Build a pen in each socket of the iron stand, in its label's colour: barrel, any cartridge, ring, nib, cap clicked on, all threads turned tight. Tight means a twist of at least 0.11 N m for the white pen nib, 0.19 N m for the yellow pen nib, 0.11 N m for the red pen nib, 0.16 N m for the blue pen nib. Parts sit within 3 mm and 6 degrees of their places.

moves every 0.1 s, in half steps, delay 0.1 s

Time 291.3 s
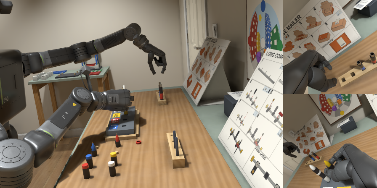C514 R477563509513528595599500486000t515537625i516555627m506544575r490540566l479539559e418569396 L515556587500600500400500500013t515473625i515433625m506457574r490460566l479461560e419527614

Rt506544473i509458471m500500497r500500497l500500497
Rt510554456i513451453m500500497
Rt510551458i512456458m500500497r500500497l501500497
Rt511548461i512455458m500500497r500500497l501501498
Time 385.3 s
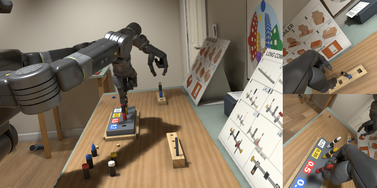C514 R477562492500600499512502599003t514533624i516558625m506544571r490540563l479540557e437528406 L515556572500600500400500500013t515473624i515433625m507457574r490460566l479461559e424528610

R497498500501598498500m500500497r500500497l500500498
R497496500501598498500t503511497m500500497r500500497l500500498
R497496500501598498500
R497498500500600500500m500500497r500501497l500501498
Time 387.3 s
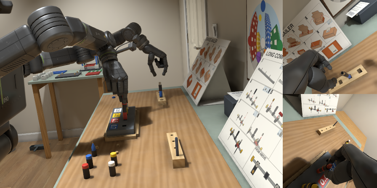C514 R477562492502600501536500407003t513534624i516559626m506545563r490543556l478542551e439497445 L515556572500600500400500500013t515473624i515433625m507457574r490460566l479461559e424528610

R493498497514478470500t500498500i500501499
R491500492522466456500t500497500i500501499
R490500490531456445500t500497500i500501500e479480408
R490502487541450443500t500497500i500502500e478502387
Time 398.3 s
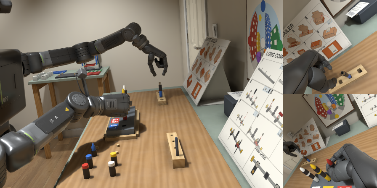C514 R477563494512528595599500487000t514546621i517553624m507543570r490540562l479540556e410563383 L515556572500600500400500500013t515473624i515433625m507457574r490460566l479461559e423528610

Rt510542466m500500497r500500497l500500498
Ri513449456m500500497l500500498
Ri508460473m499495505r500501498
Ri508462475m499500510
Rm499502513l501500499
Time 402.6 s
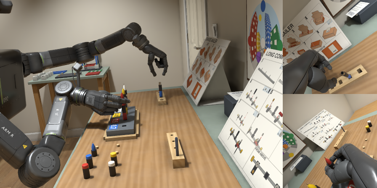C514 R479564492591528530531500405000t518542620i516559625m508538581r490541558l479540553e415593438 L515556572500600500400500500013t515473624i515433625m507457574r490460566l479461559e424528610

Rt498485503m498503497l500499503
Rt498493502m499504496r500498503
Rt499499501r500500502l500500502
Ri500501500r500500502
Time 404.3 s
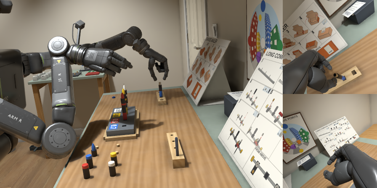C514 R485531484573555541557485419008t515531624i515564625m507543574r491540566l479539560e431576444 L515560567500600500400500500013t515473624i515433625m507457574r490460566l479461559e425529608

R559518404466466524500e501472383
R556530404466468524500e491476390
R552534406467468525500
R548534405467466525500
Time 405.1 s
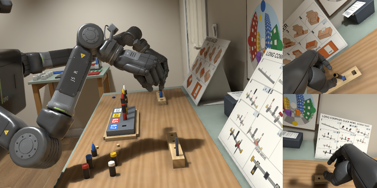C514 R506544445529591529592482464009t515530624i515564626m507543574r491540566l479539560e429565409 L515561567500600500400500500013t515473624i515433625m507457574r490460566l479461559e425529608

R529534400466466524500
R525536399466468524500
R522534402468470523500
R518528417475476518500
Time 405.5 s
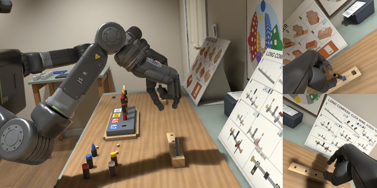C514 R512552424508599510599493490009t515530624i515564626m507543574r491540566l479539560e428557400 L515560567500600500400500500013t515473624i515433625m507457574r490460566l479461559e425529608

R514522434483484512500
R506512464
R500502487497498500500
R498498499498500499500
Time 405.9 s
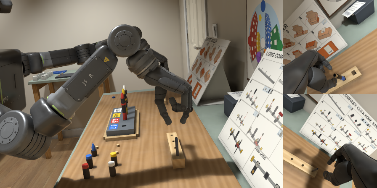C514 R514556412499600501600501500009t515530624i515564626m507543574r491540566l479539560e428552397 L515560567500600500400500500013t515473624i515433625m507457574r490460566l479461559e425529608

hold
hold
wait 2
R497498503
hold
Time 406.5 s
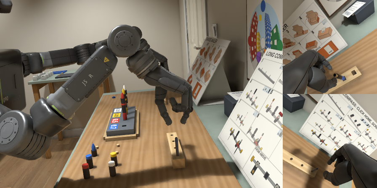C514 R515556412500600500600500500009t515530624i515564626m507543574r491540566l479539560e428552397 L515560567500600500400500500013t515473624i515433625m507457574r490460566l479461559e425529608

hold
hold
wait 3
L497520500
L497540500
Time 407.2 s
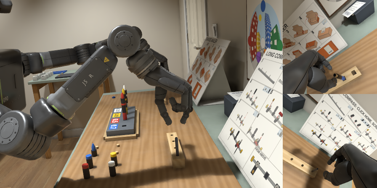C514 R515557412500600500600500500009t515530624i515564626m507543574r491540566l479539560e428552397 L515561567500600500400500500013t515473624i515433625m507457574r490460566l479461559e425529608

L497546500
L497534500
L497520500
hold
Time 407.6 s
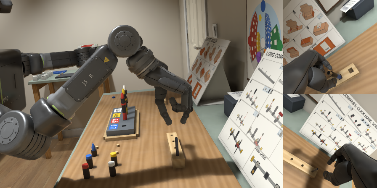C514 R515557412500600500600500500009t515530624i515564626m507543574r491540566l479539560e428552397 L515569567500600500400500500013t515473624i515433625m507457574r490460566l479461559e424533609

hold
R497498500
hold
Lt500496500i500505500
hold
Lt500496500i501505500
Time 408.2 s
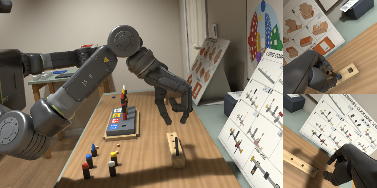C514 R515557413500600500600500500009t515530624i515564626m507543574r491540566l479539560e428552397 L515570567500600500400500500010t515471624i515435626m507457574r490460566l479461559e424534609

Lt500497500i501505500
Lt500497500i501505500
Lt499497500i500505500
Lt499500500i500501500
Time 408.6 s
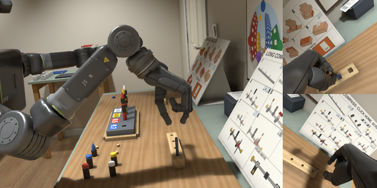C514 R515557413500600500600500500009t515530624i515564626m507543574r491540566l479539560e428552397 L515570567500600500400500500004t515468624i516441626m507457574r490460566l479461559e424534609

Lt500496499i500505498r500499499
Lt501491497i501509496m500500497r500500497l500500497
Lt502490497i502509497
L497480500t501489497i501509497m500500497r500500497
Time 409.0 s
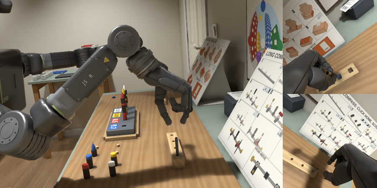C514 R515557413500600500600500500009t515530624i515564626m507543574r491540566l479539560e428552397 L515570567500600500400500500003t515467624i516443625m507456572r491460564l479461558e424534609

L497448500t501490497m500500497r500500497l501500498
L496416489t501494498i501506498m500500497l501499498
L493400474t501496499i501504499m500500497r499500497l500500498e515454481
L487412449m500500497r499499498l500499498
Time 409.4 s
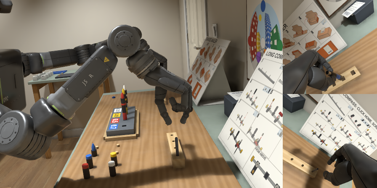C514 R515557413500600500600500500009t515530624i515564626m507543574r491540566l479539560e428552397 L514558565500600500400500500003t515467624i516442625m507456569r491460561l479460555e425530608

L481438421
L476468399r500498499
L474490392
L471500392e530490450
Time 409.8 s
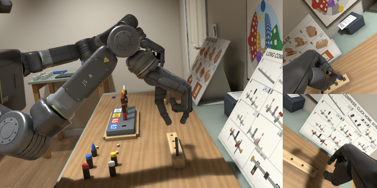C514 R515557412500600500600500500009t515530624i515564626m507543574r491540566l479539560e428552397 L511548549500600500400500500003t515467624i516442625m507456566r490459559l479459553e430524601

L467504391e529490449
L464504392e529492444
L461506392e529498441
L459504395e527494437
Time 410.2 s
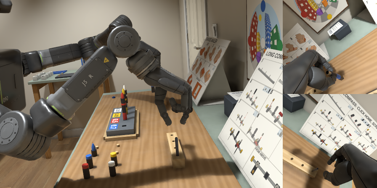C514 R515557412500600500600500500009t515530624i515564626m507543574r491540566l479539560e428552397 L505549526500600500400500500003t515467624i516442625m507456566r490458559l479459553e436522591

L455502397e524492435
L448504399e522494431
L444504401e518492433
L441506404
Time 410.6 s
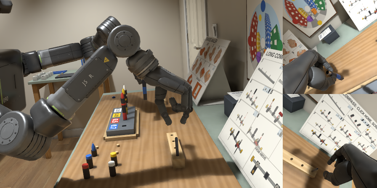C514 R515557412500600500600500500009t515530624i515564626m507543574r491540566l479539560e428552397 L496550505500600500400500500003t515467624i516442625m507456566r490458559l479459553e441520578

L440504406
L439510407
R497496503 L439518410
L448532427
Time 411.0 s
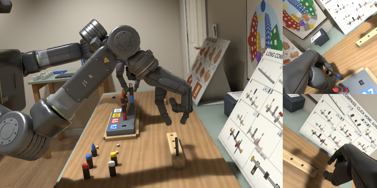C514 R515557412500600500600500500009t515530624i515564626m507543574r491540566l479539560e428552397 L484552485500600500400500500003t515467624i516442625m507456566r490458559l479459553e444520564

L467544455
L483542479
L494522495
hold
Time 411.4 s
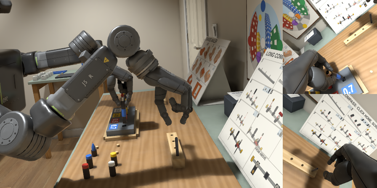C514 R515557412500600500600500500009t515530624i515564626m507543574r491540566l479539560e428552397 L478560476500600500400500500003t516467624i516442625m507456566r490458559l479459553e445524555

hold
hold
hold
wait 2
L498498506
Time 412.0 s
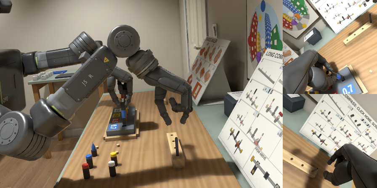C514 R515557412500600500600500500009t515530624i515564626m507543574r491540566l479539560e428552397 L478561476500600500400500500003t516467624i516442625m507456566r490458559l479459553e445524554

hold
L497498503
hold
hold
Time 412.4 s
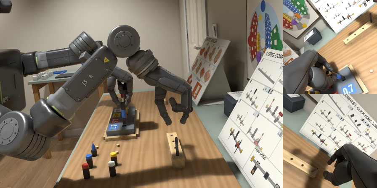C514 R515557412500600500600500500009t515530624i515564626m507543574r491540566l479539560e428552397 L478561476500600500400500500003t516467624i516442625m507456566r490458559l479459553e445524555

hold
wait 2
L496498502
L494500501
L494504501
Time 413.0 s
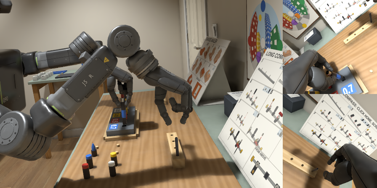C514 R515557412500600500600500500009t515530624i515564626m507543574r491540566l479539560e428552397 L478561476500600500400500500003t516467624i516442625m507456566r490458559l479459553e445524555

L496504502
L497504503e500496500
L499504502
L499504502
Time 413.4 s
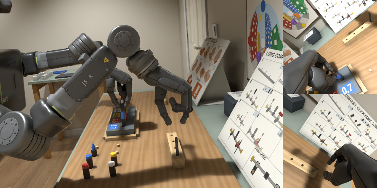C514 R515557412500600500600500500009t515530624i515564626m507543574r491540566l479539560e428552397 L478562476500600500400500500003t516467624i516442625m507456566r490458559l479459553e445524555

L499504502
L497506503
L497508503
L497510503
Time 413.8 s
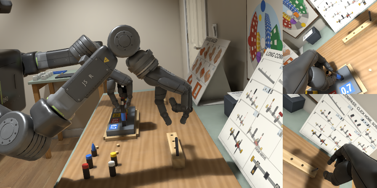C514 R515557412500600500600500500009t515530624i515564626m507543574r491540566l479539560e428552397 L478563476500600500400500500003t516467624i516442625m507456566r490458559l479459553e445525555

L499510502
L499510502
L499510502
L497510503
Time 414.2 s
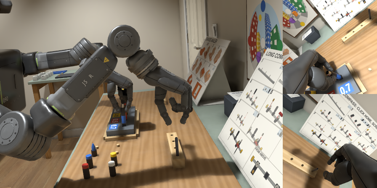C514 R515557412500600500600500500009t515530624i515564626m507543574r491540566l479539560e428552397 L478566476500600500400500500003t516467624i516442625m507456566r490458559l479459553e445526555

L497508503
hold
hold
Li500504499m500500501r500500501l500500501
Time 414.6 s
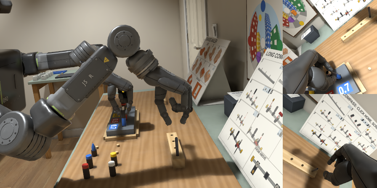C514 R514557412500600500600500500009t515530624i515564626m507543574r491540566l479539560e428552397 L478568476500600500400500500003t515467624i516442625m507456566r490458559l479459553e445527555

Lt500498500i500502500r500500501
Lt500501500i501500500m500500499r500500499l500500499
Li500499500m500500499r500500499l500500499
Lt500502500i500498500
Lt500502500i499497500
Lt500503500i499497500
Lt500504500i499494500m500500502r500500502l500500502
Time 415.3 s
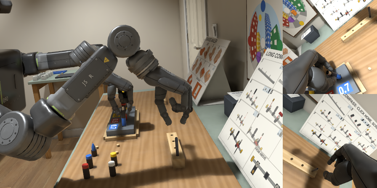C514 R515557412500600500600500500009t515530624i515564626m507543574r491540566l479539560e428552397 L478568476500600500400500500007t515470624i516439626m507456566r490459559l478459553e445527555

Lr500502503l500500503
Lr500502504l501502505
Lm499500502r500502503l501502503
Lr500500502l501501503
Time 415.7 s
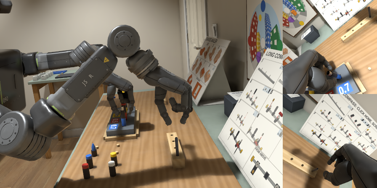C514 R515557412500600500600500500009t515530624i515564626m507543574r491540566l479539560e428552397 L478568476500600500400500500013t515473624i515434626m507456568r490461562l479461557e445527555

Lm500500502r500500502l500500502
R498508506 L497478503m500500502
R497526513 L497444503m500500502
R496538517 L495410509m500500502r500499501
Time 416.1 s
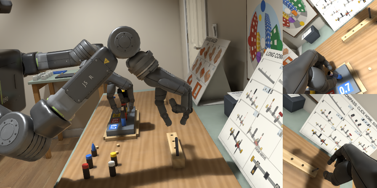C514 R515558413500600500600500500009t515530624i515564626m507543574r491540566l479539560e428553397 L478565476500600500400500500013t515473624i515433626m506456570r490461565l479461559e445527555

R497536516 L493394518m500500502e493436505
R498524512 L487398538m500500502e488422531
L480412563m500500502e482422557
L472448586m500500502e479446583
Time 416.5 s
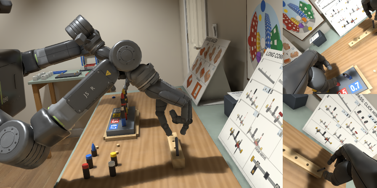C514 R514565415500600500600500500009t515530624i515564626m507543574r491540566l479539560e426557398 L476545481500600500400500500013t515473624i515433626m506457573r491460566l479461560e444515558

L470490601e478478601
L468522607e478508608
L468536607
R499498502 L468536607
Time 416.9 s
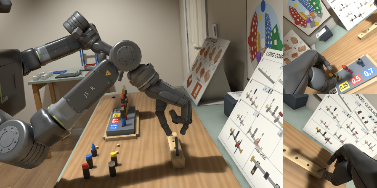C514 R514565416500600500600500500009t515530624i515564626m507543574r491540566l479539560e426557398 L470544501501600500400501500013t515473624i515433626m506457574r491460566l479461560e439509577

L468534607
L469534606
L470536607e439532602
L475536608e427530600
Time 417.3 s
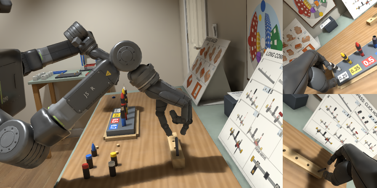C514 R514565416500600500600500500009t515530624i515564626m507543574r491540566l479539560e426557398 L464552523501600500400501500013t515473624i515433626m506457574r491460566l479461560e431516599

L478536611e416536599
L482536609e409540588
L484536610
L486536610
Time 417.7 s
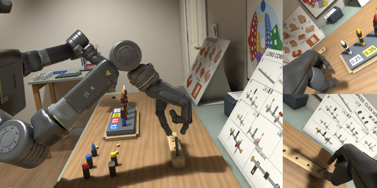C514 R514565416500600500600500500009t515530624i515564626m507543574r491540566l479539560e426557398 L459560545500600500400500500013t515473624i515433626m506457574r491460566l479461560e414523618

L489536609
L492536609
L495536609
L495536609
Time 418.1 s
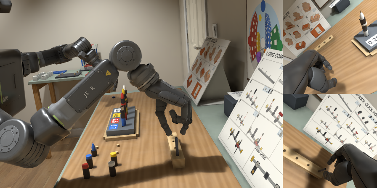C514 R514565416500600500600500500009t515530624i515564626m507543574r491540566l479539560e426557398 L457568568500600500400500500013t515473624i515433626m506457574r491460566l479461560e390528632

L495536609
L495534609
L496534610
L496530597
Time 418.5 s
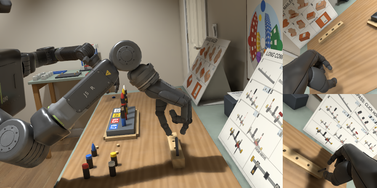C514 R514565416500600500600500500009t515530624i515564626m507543574r491540566l479539560e426557398 L456575590500600500400500500013t515473624i515433626m506457574r491460566l479461560e369529636

L497524580
L497516552
L497506523
hold
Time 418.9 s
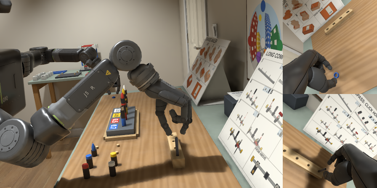C514 R514565416500600500600500500009t515530624i515564626m507543574r491540566l479539560e426557398 L456580605500600500400500500013t515473624i515433626m506457574r491460566l479461560e359528636

hold
hold
hold
L500496497
R498498496 L499496494
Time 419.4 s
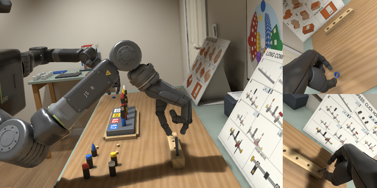C514 R514565416500600500600500500009t515530624i515564626m507543574r491540566l479539560e426557398 L456580605500600500400500500013t515473624i515433626m506457574r491460566l479461560e359528636

hold
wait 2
L498498499
Lt500504501i499494501
Lt500516503i499481502
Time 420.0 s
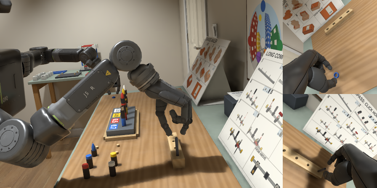C514 R514565416500600500600500500009t515530624i515564626m507543574r491540566l479539560e426557398 L456580604500600500400500500013t515473624i515433626m506457574r491460566l479461560e359528636

Lt500529501i500469500
Lt500532498i501469497
Lt500523496
hold
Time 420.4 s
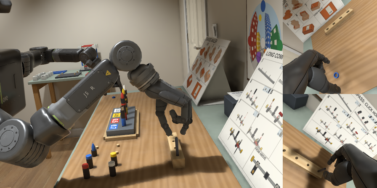C514 R514565416500600500600500500009t515530624i515564626m507543574r491540566l479539560e426557398 L456580604500600500400500500056t515500626i515403626m506457574r491460566l479461560e359528636

hold
hold
hold
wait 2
R498512499
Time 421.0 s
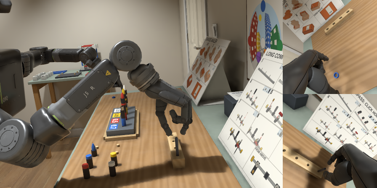C514 R514565416500600500600500500009t515530624i515564626m507543574r491540566l479539560e426557398 L456580604500600500400500500070t515512623i516397625m506457574r491460566l479461560e359528636

R498528499
R498532499
R498524499
R498512499
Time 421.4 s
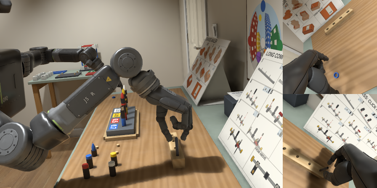C514 R515569416500600500600500500009t515530624i515564626m507543574r491540566l479539560e425560398 L456580604500600500400500500070t515512623i516397625m506457574r491460566l479461560e359528636

hold
hold
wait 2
Rt500505500i500495500
hold
